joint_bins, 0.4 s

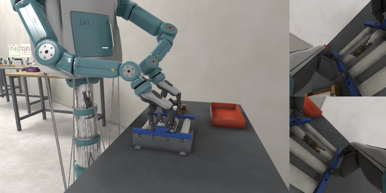R joints 32 2 -42 62 14 -49 13, 522 -23 82, 0 0 -100, 90 43 0, 23, tips 15 20 124, 15 72 125, 6 44 72. L joints 59 28 -106 93 19 -77 117, 435 159 82, 0 1 -100, -90 -43 0, 24, tips 15 -19 124, 16 -72 125, 6 -44 72. Torso joints 522. Base. Camera 933 -566 359, -65 72 -24, 74 67 0

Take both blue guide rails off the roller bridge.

129 133 130 149 130 109 129 22 128 129 127 128 127 127 128 128 125 138 133 127 142 135 121 127 23 128 127 128 129 129 128 128 128 125 128 128 128 128
